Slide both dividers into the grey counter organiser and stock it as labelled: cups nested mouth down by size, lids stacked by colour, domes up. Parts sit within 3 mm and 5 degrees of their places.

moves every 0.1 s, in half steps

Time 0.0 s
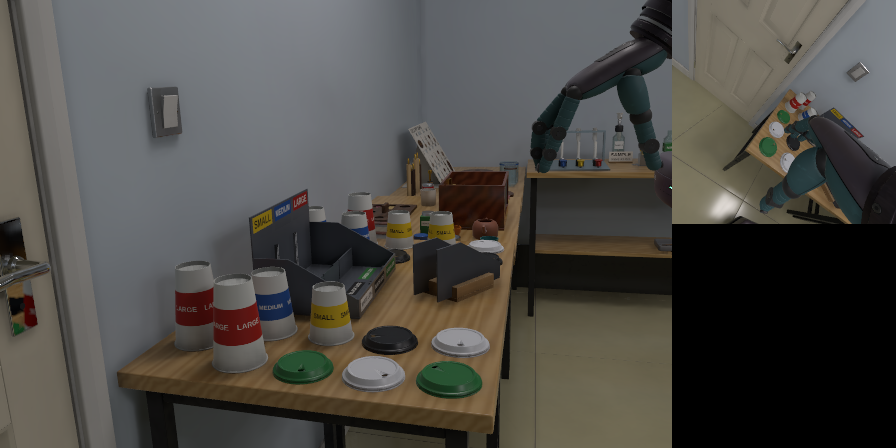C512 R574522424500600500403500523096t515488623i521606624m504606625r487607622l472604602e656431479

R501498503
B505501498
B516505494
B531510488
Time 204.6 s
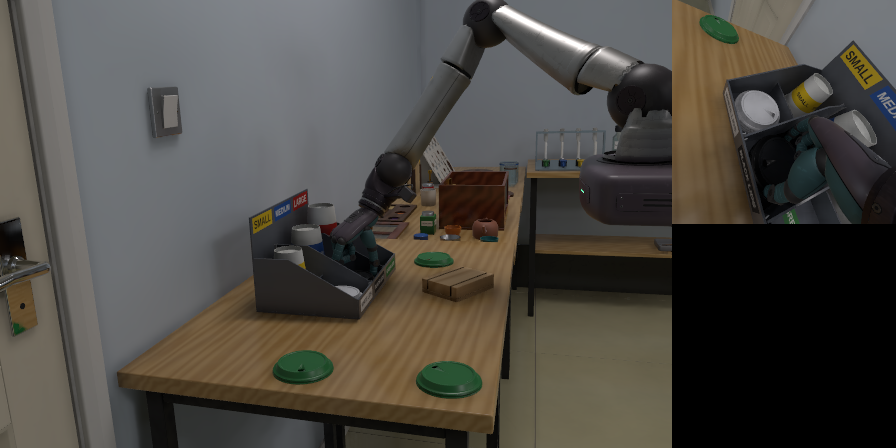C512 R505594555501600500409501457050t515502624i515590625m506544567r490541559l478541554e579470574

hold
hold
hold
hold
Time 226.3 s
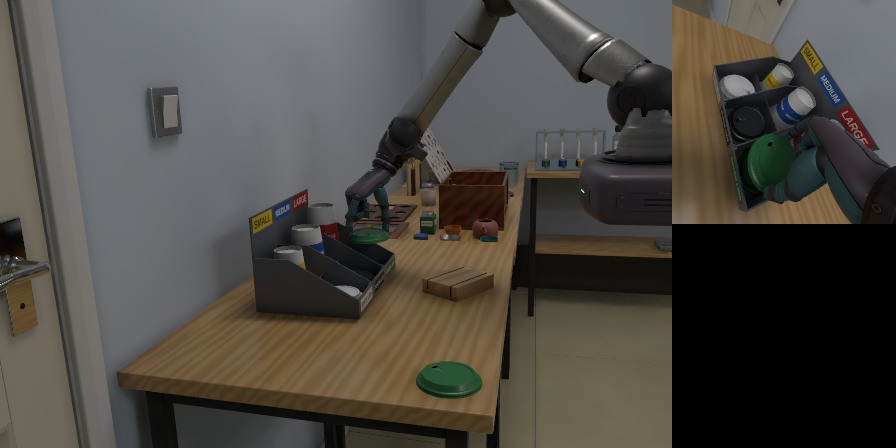C512 R514577580500600500410500457051t515501625i515591626m506544566r490541559l479541554e585457568

R502502501
hold
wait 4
R502498496
hold
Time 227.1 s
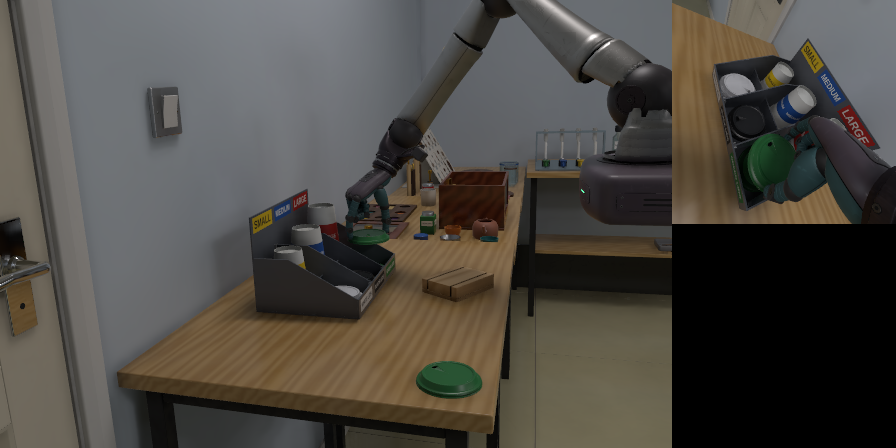C512 R514578581500600500410500457051t515501625i515591626m506544566r490541559l479541554e585457568

hold
hold
hold
R496514498
R492530499
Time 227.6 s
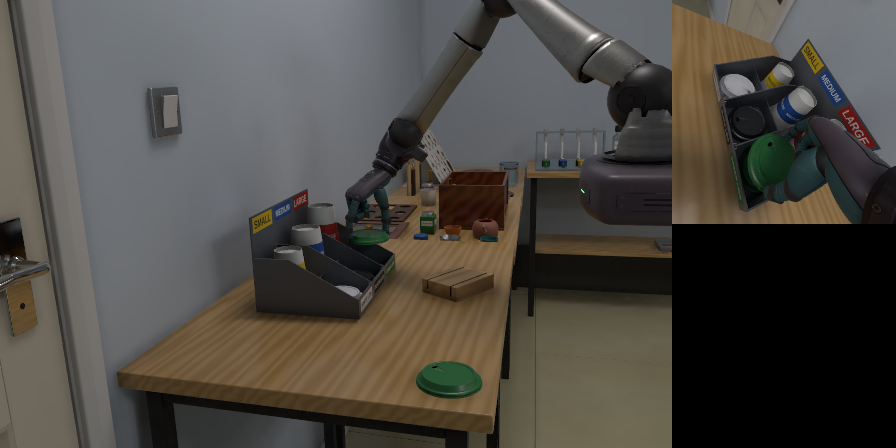C512 R514578580500600500410500457051t515501625i515591626m506544566r490541559l479541554e585457568

R492554499
R496568500t502506500i500494500
R500568500
R503558499
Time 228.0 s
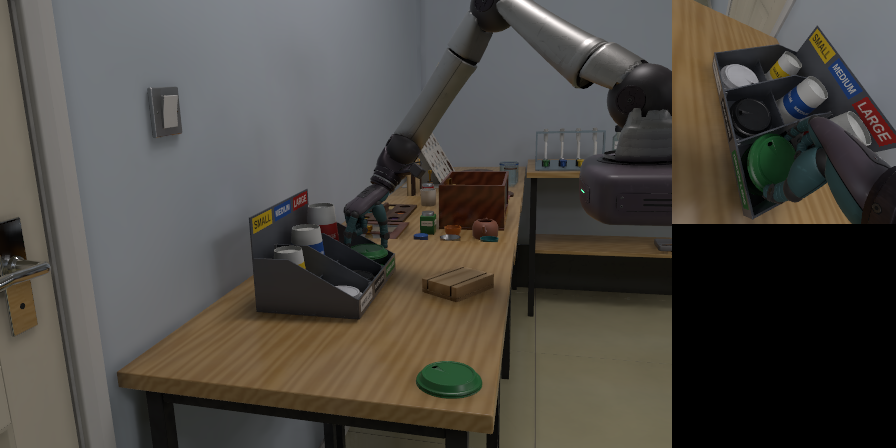C512 R513588580500600500410500457051t517501624i515591625m506544566r490541559l479541554e582464572

R503542499502502501500
R503530499t499506501e501524518
R503520499
R502514501
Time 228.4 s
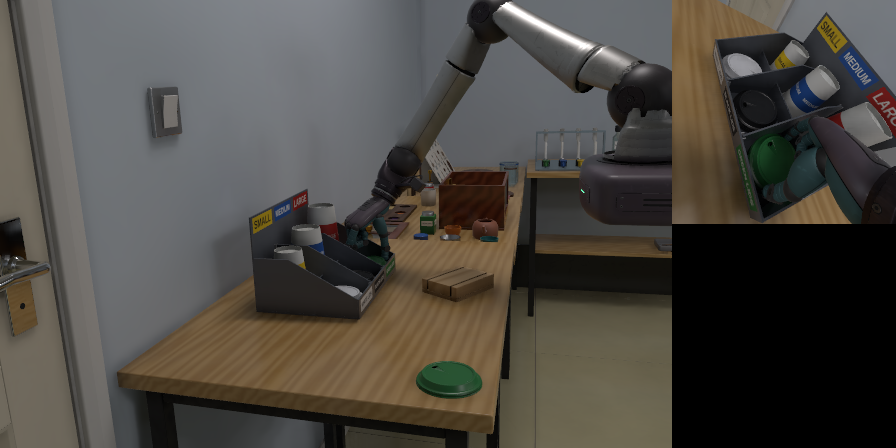C512 R513594580500600501409501458051t516501625i515591625m506544566r490541559l479541554e581469575

hold
hold
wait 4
R502500501
R502502501
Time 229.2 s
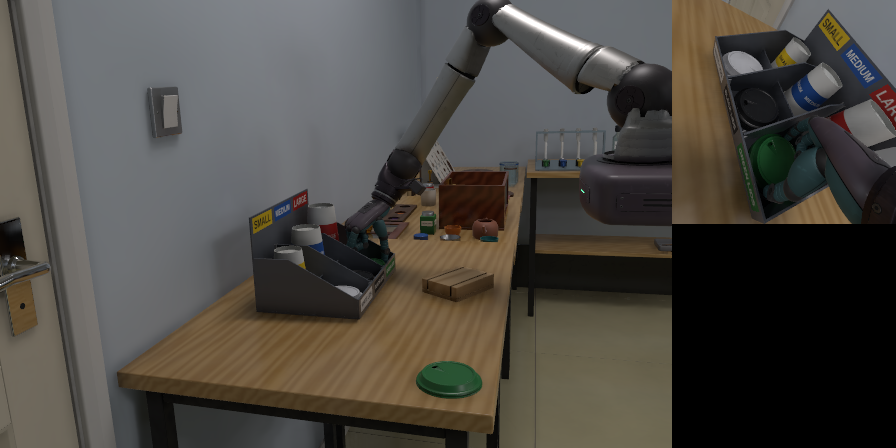C512 R513595580500600501409500458051t516501625i515591625m506544566r490541559l479541554e581470575

R502504501
hold
R503502499
hold
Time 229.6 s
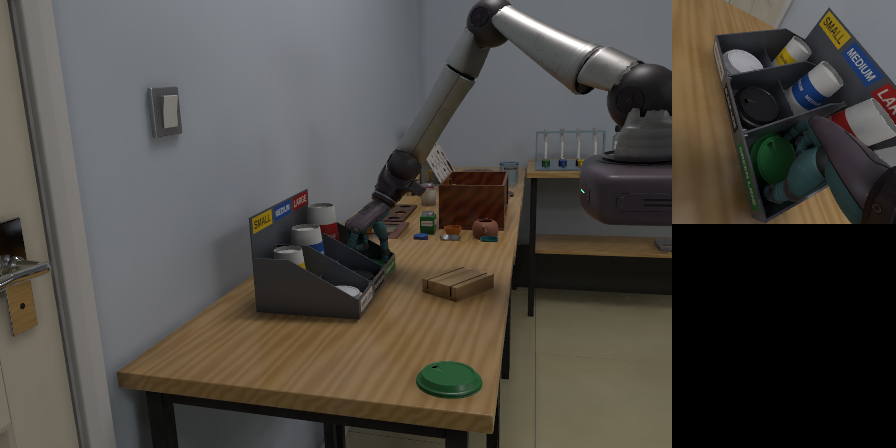C512 R513596581500600501409500458051t516501625i515591625m506544566r490541559l479541554e581471576

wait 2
Rt499505500i500496501
Rt500502500i500499500
Rt500499500i500501500
Rt500496500i500503500
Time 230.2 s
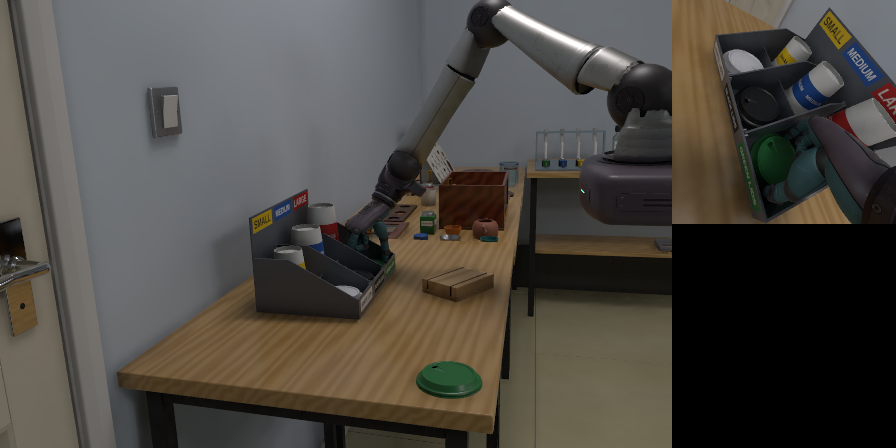C512 R513596581500600501409500458052t516501625i515592625m506544566r490541559l479541554e581471576

Rt500494500i500505500
Rt500496500i500506500m500500504r500500502l500500502
Rm500500505r500499504
Ri500501500m500500506r500499504
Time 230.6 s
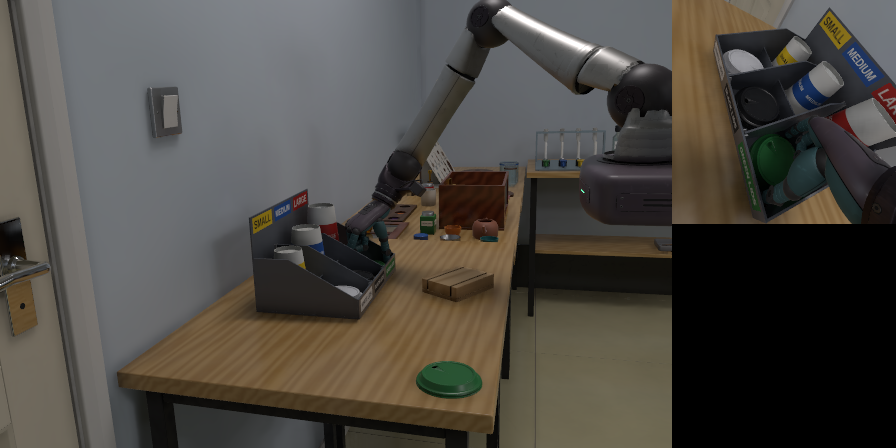C512 R513596581500600501409500458061t515495625i515599625m506544570r490541561l478541555e581471576

Rr500499504l500500502
R500496500m500500503r500500502
Rr500500502l500500502
hold
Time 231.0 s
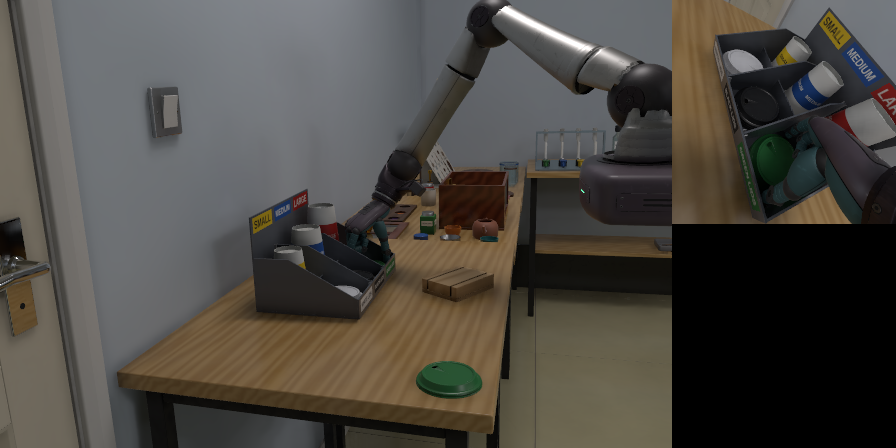C512 R513596581500600501409500458061t515495625i515598625m506544574r490540565l478541557e581470576

R503494499
R503476499l501499502
R503454499
R501418498l500499501
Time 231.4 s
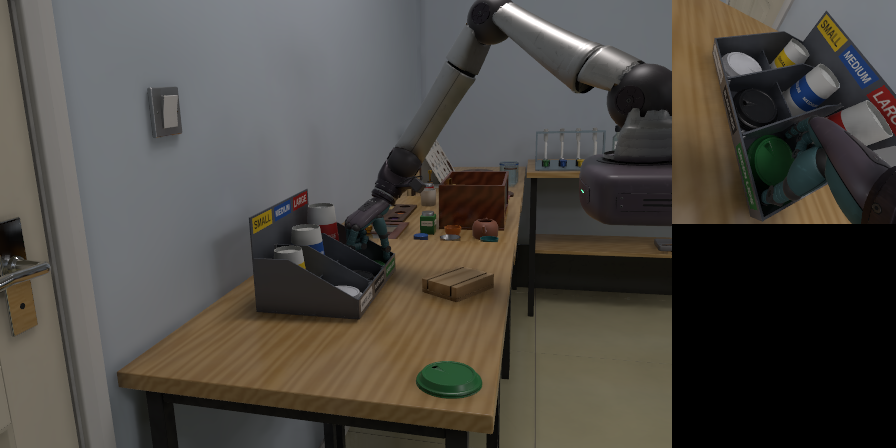C512 R513593581500600501409500458061t515495625i515598625m506544574r490540566l479540560e582468574

R502392495500498500500e520424454
R503384488
R507392475
R511420450
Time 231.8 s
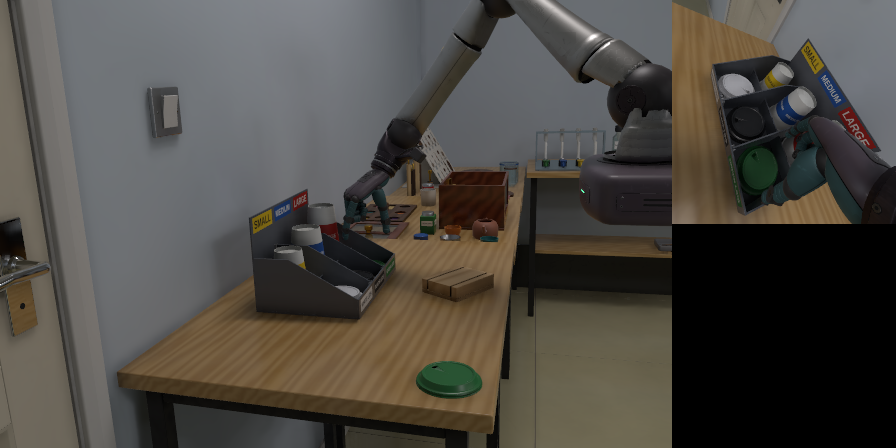C512 R513576579500600501410500457061t515495625i515598625m506544574r490540566l478539560e585456566

R515448426l501500500
R521482398498498499500
R525504378e516476483
R529520364
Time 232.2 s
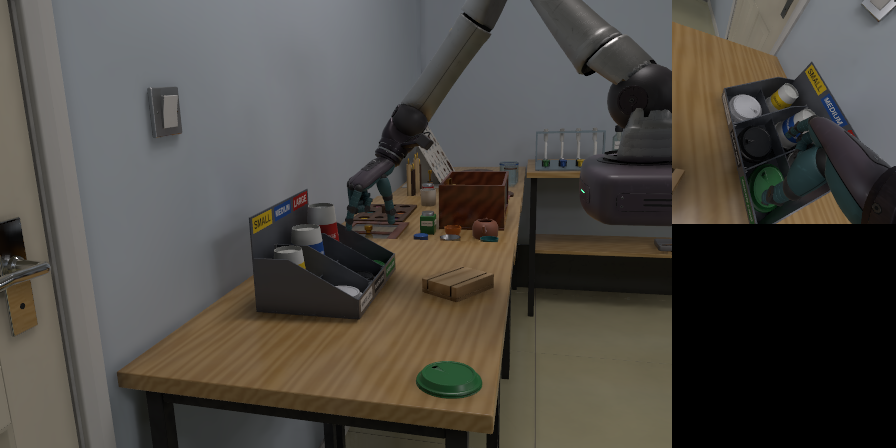C512 R516570565500600500410500457061t515495625i515598625m506544574r490540566l479539560e588448560

R530526360
R529528358
R530530356500498500500
R532530357e529586618
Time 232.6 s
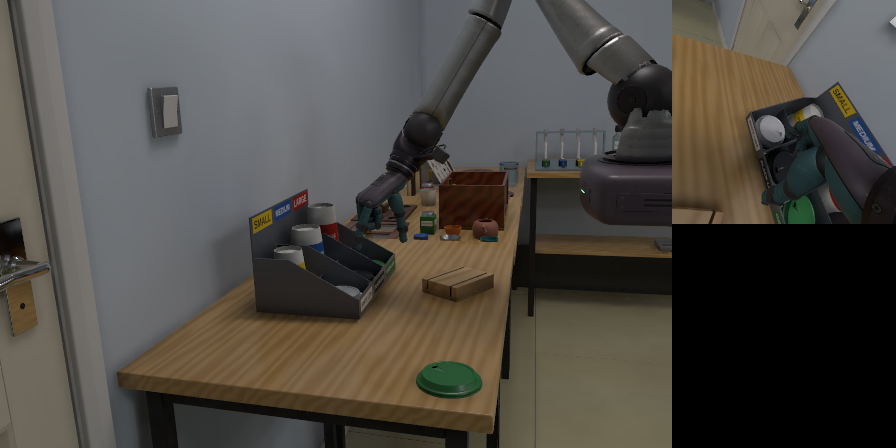C512 R519575542500600501410500456061t515495625i515598625m506544574r490540566l479539560e590449563

R532528361e528626641
R529522364e510646627
R522518364e477642582
R522520359
